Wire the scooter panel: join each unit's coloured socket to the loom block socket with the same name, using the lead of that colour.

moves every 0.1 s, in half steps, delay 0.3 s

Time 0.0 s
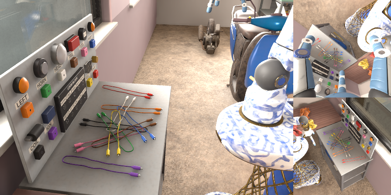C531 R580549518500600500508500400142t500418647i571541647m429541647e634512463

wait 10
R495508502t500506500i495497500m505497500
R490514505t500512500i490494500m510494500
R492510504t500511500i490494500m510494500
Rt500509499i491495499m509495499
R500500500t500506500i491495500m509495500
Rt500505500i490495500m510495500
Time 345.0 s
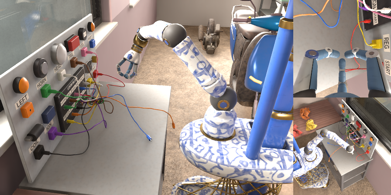C531 R475647550461586466422489562015t500485633i513508632m487508633e532572500

R537508403506432500500
R534510404503432503500
R533514401501430504500
R533518401499432504500e517486470
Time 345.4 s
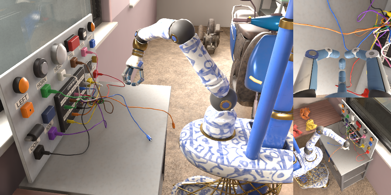C531 R484649530479588458403485518015t500485633i513508632m487508633e538566492

R531522401496432505500e513490471
R530526403494434506500
R530530404491436507500
R530540403490448505500
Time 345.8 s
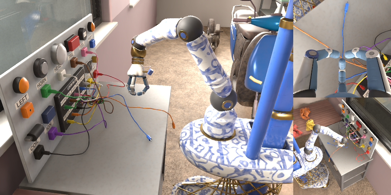C531 R491653509498588452407481469015t500485633i513508632m487508633e543562485

R528552402492462504500
R523556423495480502500
R515556446
R506544470
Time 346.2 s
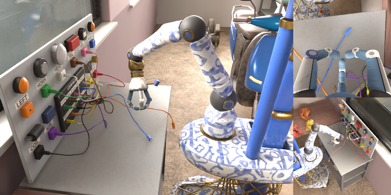C531 R497660490512585449424475440015t500485633i513508632m487508633e545562482

R500530487e483510488
R499514497
R500504500
hold
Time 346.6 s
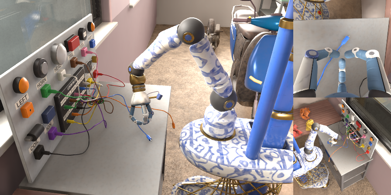C531 R500670480514585449428473436015t500485633i513508632m487508633e543563479

hold
hold
hold
hold
R508512484
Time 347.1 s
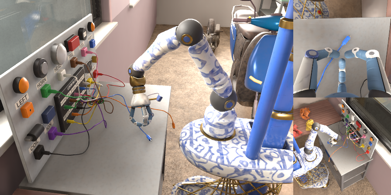C531 R500671480514585449428473436015t500485633i513508632m487508633e541564478

R513524469
R516532466
R514534471
R509530482
R502524494t500503500i498499501m503498500
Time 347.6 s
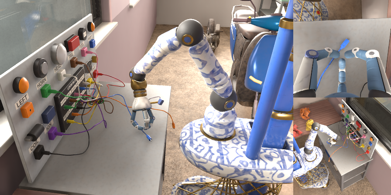C531 R502675476514585449428473436015t500485633i513508632m487508633e541564477

R500516500t500505500i496498501m504497500
R499514502t500505500i501500501m505497500
R500514500t500502500m505497500
R500516500t500499500i501500501m505497500
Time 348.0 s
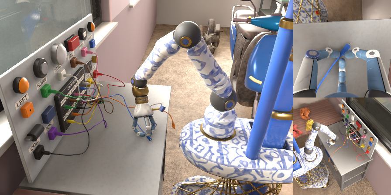C531 R503680473514585448428473436012t500487633i514508632m489507633e539565476

Ri502500502m505497500
Rt500499500m501499499
Rt500503499i497497500m504497496
R501512498
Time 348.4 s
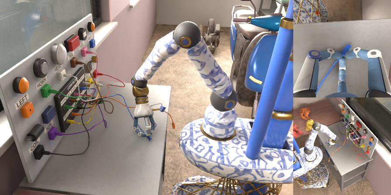C531 R504680473514585449428473436009t500489632i515510631m493505633e539566476

R499504497
R499496497
R501486498
R500478500i497498499
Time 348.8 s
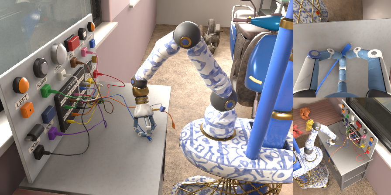C531 R504681473514585449427474436008t500490631i516510630m494505633e539566476

R500472500t500504498i497499499m505496496
R500470500t500505497i497499498m505495495
R500468500t500505497i497498498m506494495
R500472500t500505497i497498498m507493494
